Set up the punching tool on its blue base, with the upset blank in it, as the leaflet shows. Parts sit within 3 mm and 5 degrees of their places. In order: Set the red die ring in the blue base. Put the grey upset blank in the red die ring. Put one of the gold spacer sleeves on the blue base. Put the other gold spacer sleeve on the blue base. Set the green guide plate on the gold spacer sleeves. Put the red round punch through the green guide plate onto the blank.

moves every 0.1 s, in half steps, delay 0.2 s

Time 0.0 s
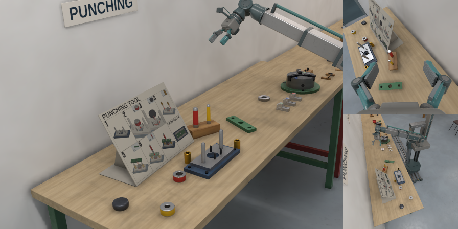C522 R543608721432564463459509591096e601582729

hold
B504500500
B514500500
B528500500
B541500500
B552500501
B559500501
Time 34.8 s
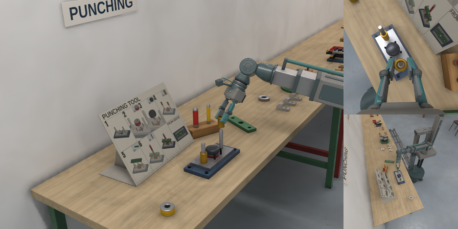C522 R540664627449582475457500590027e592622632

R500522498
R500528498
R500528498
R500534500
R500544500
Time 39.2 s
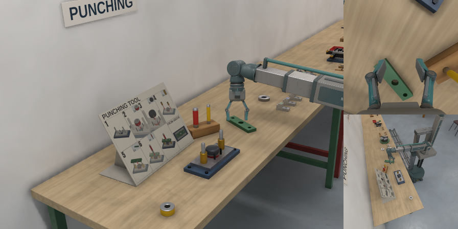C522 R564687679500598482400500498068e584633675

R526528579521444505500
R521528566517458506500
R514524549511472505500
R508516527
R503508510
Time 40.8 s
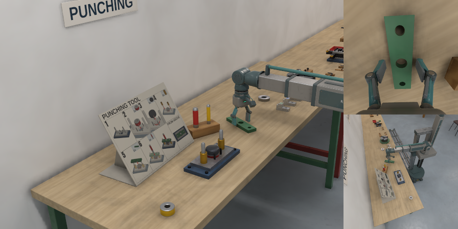C522 R571702698500600500411500455068e590645682

hold
R500500500500500500460
R500500500500500500460
R500500500500500500460
R500500500500500500460
R500500500500500500460
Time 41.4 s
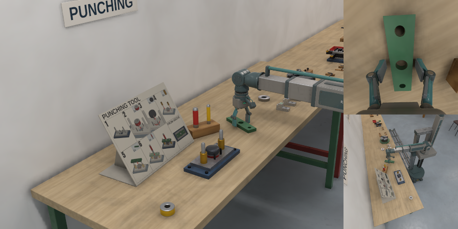C522 R571702698500600500411500455055e590646682

R502500500500500498490
R500496500500500498490
R499478494500500498490
R494456485500498500500
R481432458500488500500
R469420433500478500500
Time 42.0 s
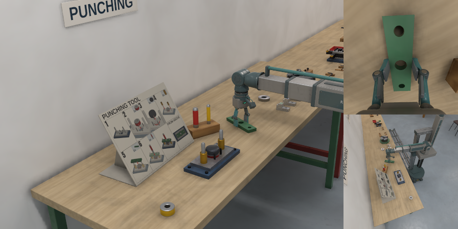C522 R570701697500600500411500455048e589643681

R464428422500466500500
R464442424500458500500
R469456433500454500500
R472464439500454500500
R472466441500454502500
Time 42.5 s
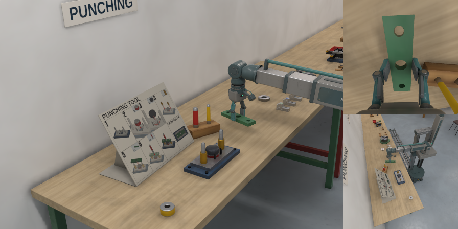C522 R563687683500600500423500436048e583632668

R474468441500454502500
R472468441500454500500
R472468441500454500500
R472468441498454500500
R474470439498454500500
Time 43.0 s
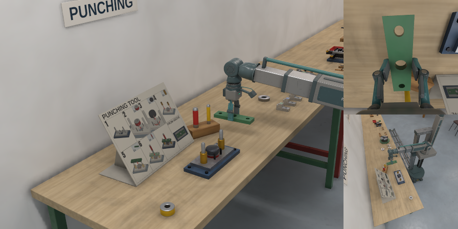C522 R557681670500600500451500413048e578627656

R474472439500454500500
R472472439500454500500
R472472439500454500500
R472472439500454500500
R472474439500454500500
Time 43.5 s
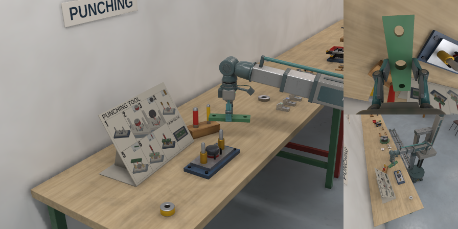C522 R550675656500600500486500401048e572622645

R472474439500454500500
R472476437498454500500
R472476437500454500500
R472476437500454500500
R472476437500454500500
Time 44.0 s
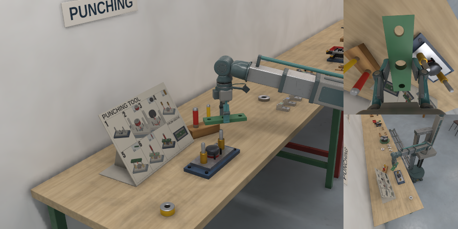C522 R544671643500600500522500402048e566619633

R472478437498454500500
R470480437498454500500
R470482437500456500500
R470484435500456500500
R471488433500456500500
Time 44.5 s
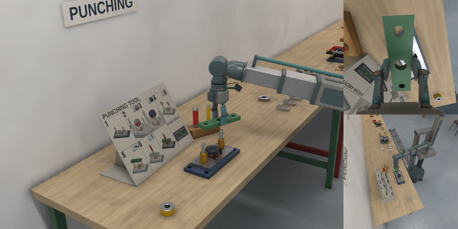C522 R537667629500600500555500417048e560615622

R471494435500458502500
R475504445500466502500
R481514458500478500500
R489512477498488500500
R497504490
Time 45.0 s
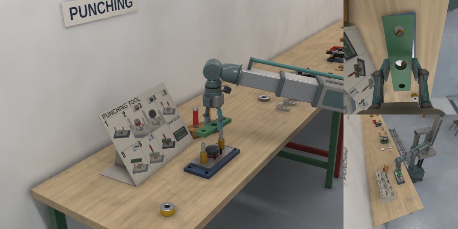C522 R530667615500600500578500438048e554616610

hold
R502492500500500500500
hold
R500494500
R502506500
R502518498502500500500
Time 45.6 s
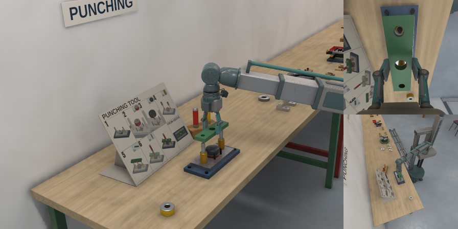C522 R529669613500600500581500441048e553617610

R502524498
R500524500
R502530500
R502538500
R502540500
